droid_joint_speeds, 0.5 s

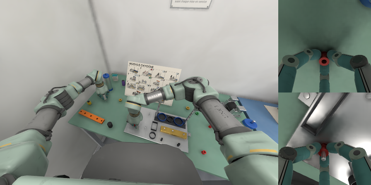R joints 82 5 -109 102 -128 87 -7, 386 46 893, 0 0 -100, -12 -99 0, 11, tips 0 -16 146, 12 6 146, -11 6 146. L joints 68 31 -73 50 -137 98 -42, 621 329 877, 0 0 -100, 87 -49 0, 15, tips 0 14 147, 14 -8 147, -14 -8 147. Torso joints 457. Base. Camera 108 6 1494, 70 4 -72, 5 -100 0

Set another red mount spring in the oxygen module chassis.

[-0.01, 0.00, -0.01, -0.02, 0.00, -0.01, 0.00, 1.00, 0.000, 0.000, 0.000, 0.002, -0.002, 0.000, -0.002, -0.002, 0.001, 0.00, 0.00, 0.00, -0.01, 0.00, 0.00, -0.01, 1.00, 0.000, -0.021, -0.014, -0.028, 0.016, -0.020, 0.028, 0.017, -0.020, 0.000, 0.000, 0.000, 0.000]
